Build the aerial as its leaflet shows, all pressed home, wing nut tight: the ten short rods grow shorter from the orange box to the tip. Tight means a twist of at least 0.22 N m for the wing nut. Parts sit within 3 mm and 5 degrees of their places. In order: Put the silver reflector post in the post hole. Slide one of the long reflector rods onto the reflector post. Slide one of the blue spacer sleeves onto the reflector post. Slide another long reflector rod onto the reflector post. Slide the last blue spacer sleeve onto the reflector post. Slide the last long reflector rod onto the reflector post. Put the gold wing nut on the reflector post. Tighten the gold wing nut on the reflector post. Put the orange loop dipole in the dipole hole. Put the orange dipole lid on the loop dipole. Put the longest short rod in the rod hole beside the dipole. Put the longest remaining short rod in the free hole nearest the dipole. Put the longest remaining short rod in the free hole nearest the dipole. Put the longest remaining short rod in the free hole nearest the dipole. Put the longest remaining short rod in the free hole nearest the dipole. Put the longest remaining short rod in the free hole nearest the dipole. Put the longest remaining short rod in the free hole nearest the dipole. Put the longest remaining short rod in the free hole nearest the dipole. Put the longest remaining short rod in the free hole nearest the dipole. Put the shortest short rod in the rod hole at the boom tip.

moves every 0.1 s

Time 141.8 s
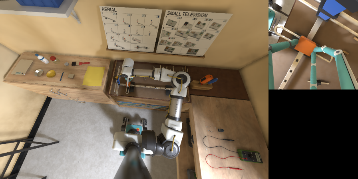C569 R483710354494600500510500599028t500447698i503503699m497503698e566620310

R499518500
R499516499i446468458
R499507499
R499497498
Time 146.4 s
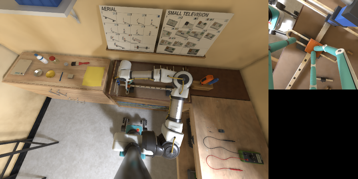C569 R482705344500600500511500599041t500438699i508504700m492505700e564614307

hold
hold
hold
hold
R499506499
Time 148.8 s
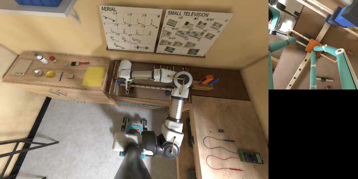C569 R482705344500600500511500599041t500438699i507504700m492504699e565615307

hold
hold
hold
hold
R503493500500498500500e502496498
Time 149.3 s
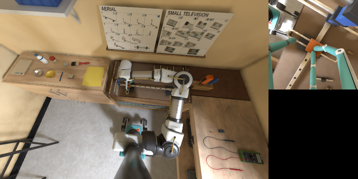C569 R483705344500600500511500599041t500438699i507504700m492504699e565615307

R510487501500495500500
R528485504500489500500
R546489506500483500500
R562493511501478500500
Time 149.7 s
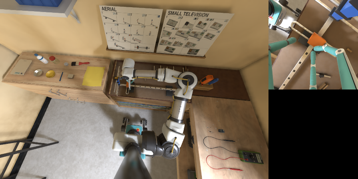C569 R491701345500600500500500600041t500438699i508504700m492504699e572614305

R570495512501475499500e555510483
R572496514501474499500e554511480
R572497514501474499500e552511477
R572499515502474499500e549514477
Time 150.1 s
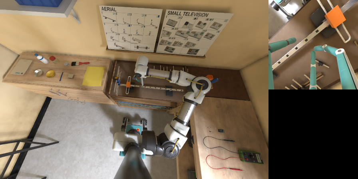C569 R514700351500600501471499596041t500438699i507504700m492504699e591617299

R572500516502474499500e547517476
R572500516502474499500e543516475
R571500517502474499500e539516475
R571502517503474499500e536517475
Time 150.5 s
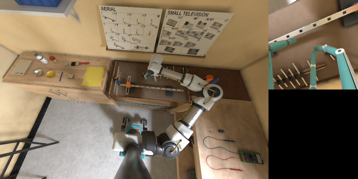C569 R536700355499600503447497585041t500438699i507504700m492504699e606622289

R571504518503474498500e533518476
R571506519503474498500e529517477
R571505519504475497500
R570506518504475497500
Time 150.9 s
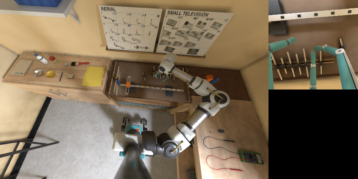C569 R560702362498600506424495565041t500438699i507504700m492504699e616627281

R570508519504475497500
R570511520503474496500e514516488
R569512521504474496500e511514491
R568514522504475495500e507513495
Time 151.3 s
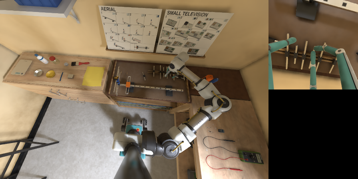C569 R587706370499599510407495536041t500438699i507504700m492504699e621633276

R564517523504477495500e503513501
R551519523503481495500e498515508
R534519520502487496500e495513510
R517513513501493497500
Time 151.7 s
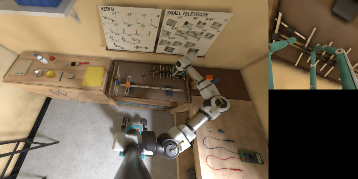C569 R606712378501599513401499513041t500438699i507504700m492504699e621637277

hold
R500500501501499499500
hold
hold
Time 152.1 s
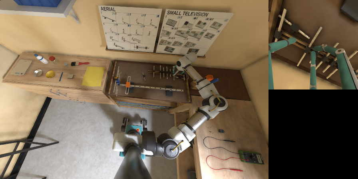C569 R608714380501599514401500511041t500438699i507504700m492504699e621637278

R499498499
hold
hold
R499497499
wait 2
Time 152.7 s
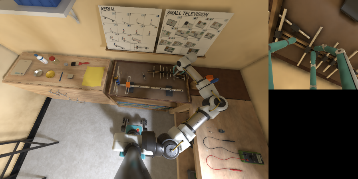C569 R608714380502599514401500511041t500438699i507504700m492504699e621637278

R498498499t500526500
hold
Rt500524500
Rt500512500
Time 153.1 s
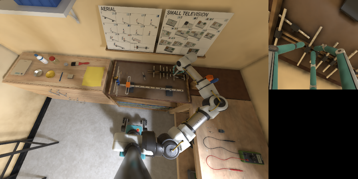C569 R608714380502599514401500511023t500464700i507504700m492504699e621637278

hold
hold
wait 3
R500508507
R500517514
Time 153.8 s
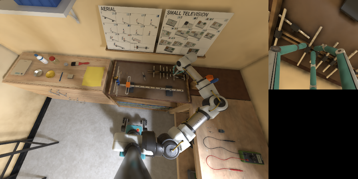C569 R608714380502599514401500511018t500471700i507504700m492504699e620637278

R500523519
R500521518
R500512512
hold
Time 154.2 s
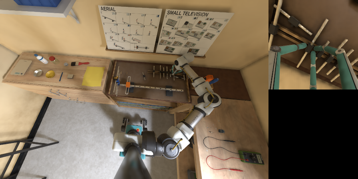C569 R608722386501599513401500511018t500471700i507504700m492504699e616641284

hold
hold
R499499498
Rt500503500i497499500m502499500
Rt500506500i495498500m504498500
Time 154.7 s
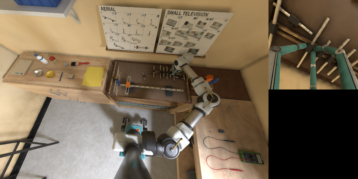C569 R608722387502599514401500511017t500472700i507504700m493504699e616641284

Ri495497500m504498500
Rt500506500m504498500
R499497498t500505499i494497498m506497498
R498488494t500514495i483490491m517491491
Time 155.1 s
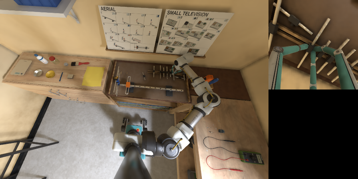C569 R608722386502599514401500511011t500477700i505503700m494503700e616641284

R495478488t500522492i472484484m527485485
R481470480502499498500t500524491i469482481m531483482e511487485
R464469472503499497500i469482482m530483483e513484481
R444472466504499496500t500523492e512484481
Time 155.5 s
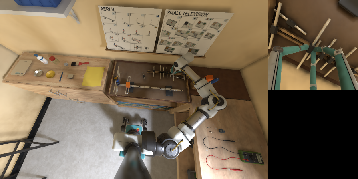C569 R603715382503599516401502510007t500479698i503502699m496502699e619638279

R431475463503499496500e507486487
R423479463502499497500e500486496
R420482465501499498500e494487504
R419484467500498500500e489487510
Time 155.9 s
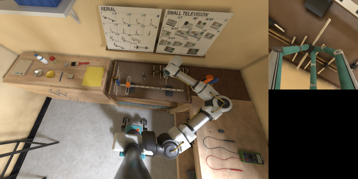C569 R576706369507598520401506509007t500479698i503502699m496502699e621632276

R418486469e483488517
R418487470498498502500e478486521
R417490471
R417493472497499503500
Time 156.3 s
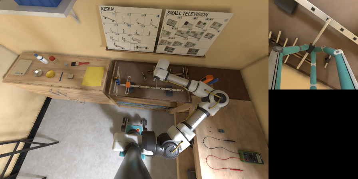C569 R549703359506598519400505507007t500479698i503502699m496502699e614627283

R417496473497500504500e468491528
R417499474497500505500e463491529
R417501475497501505500
R417504476498501505500
